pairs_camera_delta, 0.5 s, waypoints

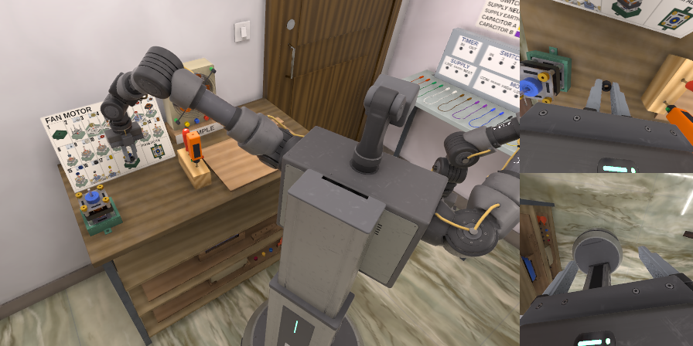R 559 145 1118, -3 74 68, 81 41 -42, 110. L -465 -61 1189, -2 73 68, 83 -37 42, 17. Base. Camera 1762, 2 -74 -67

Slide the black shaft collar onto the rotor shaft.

L: position x=-99 y=+84 z=-130 rotation rx=-0.2 ry=-0.4 rz=+0.5 grip=-8 | base forward=+0 left=+0 turn_left=+0.0
